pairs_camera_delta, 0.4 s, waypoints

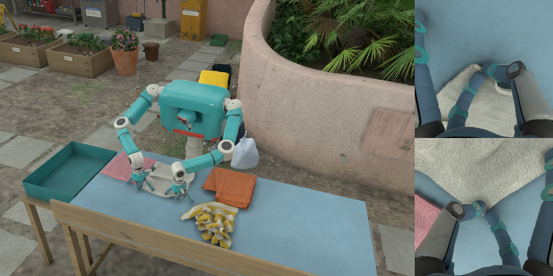R -396 287 1883, -2 81 59, -35 55 -76, 2, tips 0 -6 123, 82 0 119, 0 10 124, -85 0 118. L -163 342 1823, -4 80 59, -34 55 -77, 0, tips 0 6 120, 81 0 120, 0 -7 120, -81 0 120. Base. Camera 2095, 5 -84 -54

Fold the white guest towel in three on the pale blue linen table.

R: position x=+1 y=-7 z=-7 rotation rx=+0.0 ry=+0.1 rz=+0.0 grip=-2 thumb thumb_x=+0 thumb_y=+22 thumb_z=-17 index index_x=-6 index_y=+0 index_z=+3 middle middle_x=+0 middle_y=-34 middle_z=-28 ring ring_x=+5 ring_y=+0 ring_z=+3 | L: position x=+1 y=-11 z=-5 rotation rx=-0.1 ry=-0.3 rz=-0.1 thumb thumb_x=+0 thumb_y=-18 thumb_z=-13 index index_x=-4 index_y=+0 index_z=+2 middle middle_x=+0 middle_y=+26 middle_z=-20 ring ring_x=+0 ring_y=+0 ring_z=+0 | base forward=-1 left=+0 turn_left=+0.0
